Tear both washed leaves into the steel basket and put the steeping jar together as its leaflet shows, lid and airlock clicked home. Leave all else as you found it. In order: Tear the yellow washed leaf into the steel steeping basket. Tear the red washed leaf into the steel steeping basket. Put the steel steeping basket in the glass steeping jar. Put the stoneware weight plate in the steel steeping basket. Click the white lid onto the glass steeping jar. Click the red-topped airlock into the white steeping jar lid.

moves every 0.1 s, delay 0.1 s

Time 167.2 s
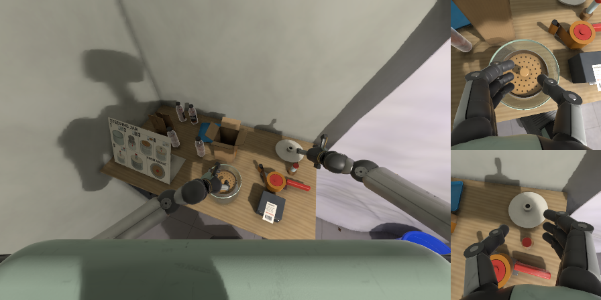C554 R603656363506568573600500492059t500461645i523538646m500537647r477538647e635585245 L492661323536575555583500444040t500529645i523472646m500472646r477472647e394623244 E500554

hold
hold
L498500500
hold
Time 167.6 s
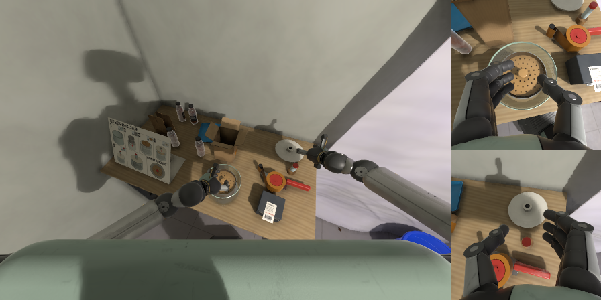C554 R602656363506568573600500492059t500461645i523538646m500537647r477538647e635584245 L492660323537574556583500444040t500529645i523472646m500472646r477472647e393622243 E500554

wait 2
Rt500499500m500501500r500501500
Rt500494502i500509501m500506501r500509501
Rt500482504i500527501m500517503r500528500
Rt500473502i500544495m500528501r500546493
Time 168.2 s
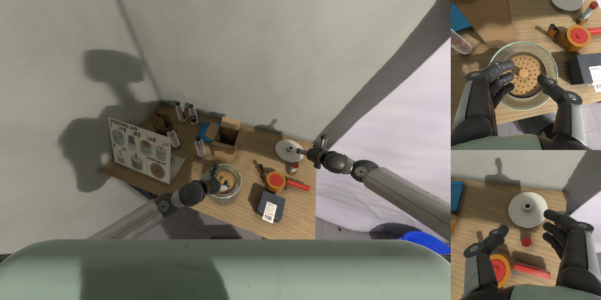C554 R602656363506568573600500492065t500458646i523542647m500541647r477542647e635584245 L492660323537574556583500444040t500529645i523472646m500472646r477472647e393622243 E500554

Rt500471499i500547487m500529499r500552484
Ri500535485m500521497r500532488
Rr500518489
Rt500492498i500510494r500509493
